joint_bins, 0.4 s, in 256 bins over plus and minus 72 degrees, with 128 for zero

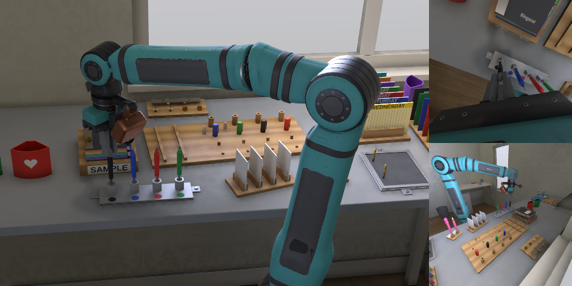R joints -73 -12 114 0 78 -163, 197 445 135, 0 -1 -100, 83 -56 0, 11. Camera -1189 -23 1047, 84 13 -52, 17 -98 3

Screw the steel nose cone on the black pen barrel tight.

128 128 128 127 128 132 19
